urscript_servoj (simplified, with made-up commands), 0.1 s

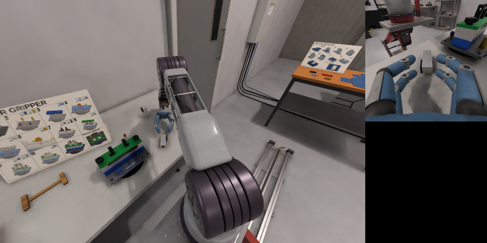R joints 29 68 72 14 111 -81, 689 -171 48, -70 65 -30, 68 74 0, 41, tips 18 -29 146, 18 29 147, -18 29 147, -18 -29 147. Torso joints 435. Base. Camera 258 129 564, 51 -54 -66, -73 -69 0
servoj([0.5104, 1.1871, 1.2537, 0.2399, 1.9440, -1.4085])
rq_move(171)
set_thumb([0.018, -0.029, 0.146])
set_index([0.018, 0.029, 0.147])
set_middle([-0.018, 0.029, 0.147])
set_ring([-0.018, -0.029, 0.147])
set_torso([0.435])
set_base([0.000, 0.000, 0.0000])

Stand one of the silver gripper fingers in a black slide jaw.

servoj([0.5035, 1.1666, 1.3314, 0.2489, 1.8772, -1.4131])
rq_move(172)
set_thumb([0.018, -0.028, 0.146])
set_index([0.018, 0.028, 0.146])
set_ring([-0.018, -0.028, 0.147])
